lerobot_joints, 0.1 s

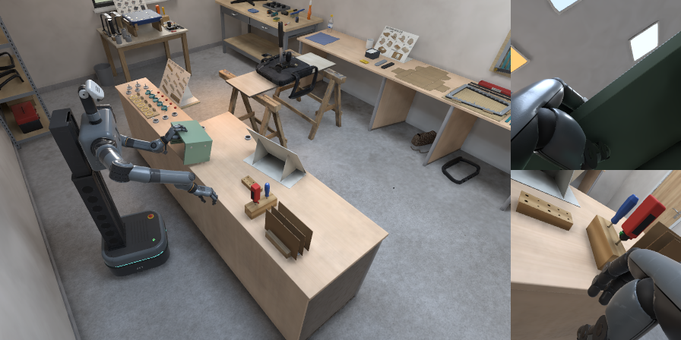R joints 91 96 -118 102 -129 26 -108, 555 -421 101, 13 -2 -99, 96 -26 13, 36, tips 17 21 124, 26 73 125, 6 73 124, -15 73 121. L joints -11 27 -29 108 -110 -48 121, 528 162 196, 96 16 -22, -22 -3 -98, 9, tips 17 -34 123, 25 -59 124, 6 -60 125, -14 -59 121. Torso joints 626. Base. Camera 399 -1680 1466, 24 70 -67, 95 -33 1
{"right_j1.pos": 90.8, "right_j2.pos": 95.5, "right_j3.pos": -118.1, "right_j4.pos": 101.9, "right_j5.pos": -129.0, "right_j6.pos": 26.2, "right_j7.pos": -107.9, "right_grip.pos": 37, "right_thumb_x.pos": 16.6, "right_thumb_y.pos": 20.5, "right_thumb_z.pos": 123.6, "right_index_x.pos": 25.9, "right_index_y.pos": 73.0, "right_index_z.pos": 124.8, "right_middle_x.pos": 5.6, "right_middle_y.pos": 73.1, "right_middle_z.pos": 124.4, "right_ring_x.pos": -14.9, "right_ring_y.pos": 73.1, "right_ring_z.pos": 120.9, "left_j1.pos": -10.7, "left_j2.pos": 27.4, "left_j3.pos": -29.0, "left_j4.pos": 108.3, "left_j5.pos": -110.2, "left_j6.pos": -48.5, "left_j7.pos": 121.0, "left_grip.pos": 9, "left_thumb_x.pos": 16.6, "left_thumb_y.pos": -33.9, "left_thumb_z.pos": 123.0, "left_index_x.pos": 24.6, "left_index_y.pos": -59.4, "left_index_z.pos": 124.3, "left_middle_x.pos": 5.6, "left_middle_y.pos": -59.5, "left_middle_z.pos": 124.6, "left_ring_x.pos": -13.7, "left_ring_y.pos": -59.4, "left_ring_z.pos": 120.7, "t1.pos": 626.1, "forward.pos": 0.0, "left.pos": 0.0, "turn_left.pos": 0.0}

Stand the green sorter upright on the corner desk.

{"right_j1.pos": 90.8, "right_j2.pos": 95.4, "right_j3.pos": -118.1, "right_j4.pos": 101.8, "right_j5.pos": -128.9, "right_j6.pos": 26.1, "right_j7.pos": -108.0, "right_grip.pos": 37, "right_thumb_x.pos": 16.7, "right_thumb_y.pos": 20.6, "right_thumb_z.pos": 123.6, "right_index_x.pos": 25.5, "right_index_y.pos": 73.0, "right_index_z.pos": 124.8, "right_middle_x.pos": 5.6, "right_middle_y.pos": 73.3, "right_middle_z.pos": 124.4, "right_ring_x.pos": -14.8, "right_ring_y.pos": 73.6, "right_ring_z.pos": 121.1, "left_j1.pos": -10.3, "left_j2.pos": 29.8, "left_j3.pos": -31.6, "left_j4.pos": 104.0, "left_j5.pos": -117.5, "left_j6.pos": -57.1, "left_j7.pos": 129.5, "left_grip.pos": 0, "left_thumb_x.pos": 23.7, "left_thumb_y.pos": -78.1, "left_thumb_z.pos": 96.9, "left_index_x.pos": 22.6, "left_index_y.pos": -32.7, "left_index_z.pos": 110.4, "left_middle_x.pos": 5.6, "left_middle_y.pos": -42.6, "left_middle_z.pos": 115.8, "left_ring_x.pos": -12.7, "left_ring_y.pos": -51.7, "left_ring_z.pos": 118.0, "t1.pos": 626.0, "forward.pos": 0.0, "left.pos": 0.0, "turn_left.pos": 0.0}
